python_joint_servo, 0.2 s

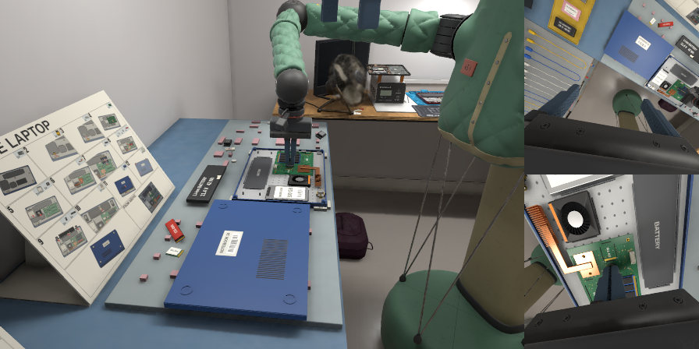R joints 98 30 -109 112 91 -74 8, 681 -16 46, 0 0 -100, 95 -31 0, 2. L joints 121 61 -96 94 -74 110 -145, 740 462 446, 0 0 -100, 0 -100 0, 110. Torso joints 647. Base. Camera 921 911 467, -15 -89 -44, -98 18 -1
right.servo_j([1.718, 0.529, -1.894, 1.952, 1.589, -1.293, 0.140])
right.gripper.move(0.002)
left.servo_j([2.106, 1.066, -1.672, 1.644, -1.285, 1.912, -2.527])
left.gripper.move(0.110)
torso.move(0.647)
base.move(0.000, 0.000, 0.000)

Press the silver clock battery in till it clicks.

right.gripper.move(0.000)
